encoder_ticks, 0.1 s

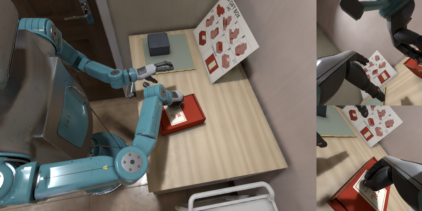R joints 78 0 -94 73 43 -64 64, 522 97 906, -4 -2 -100, 93 36 -4, 5, tips 16 39 123, 21 56 124, 4 60 124. L joints 1 26 -29 125 125 56 -114, 488 231 971, 74 21 -64, -63 -11 -77, 96, tips 15 12 123, 21 -105 124, 4 -106 126. Torso joints 347. Base. Camera 413 -300 1704, 5 45 -89, 100 -9 1
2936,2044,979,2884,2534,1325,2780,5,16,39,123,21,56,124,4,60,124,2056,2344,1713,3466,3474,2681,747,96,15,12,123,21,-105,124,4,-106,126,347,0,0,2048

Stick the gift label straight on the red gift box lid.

2921,2038,974,2865,2524,1341,2778,2,16,43,122,21,53,124,4,59,125,2057,2344,1714,3463,3474,2680,748,96,16,12,123,21,-105,124,4,-106,126,346,0,0,2048
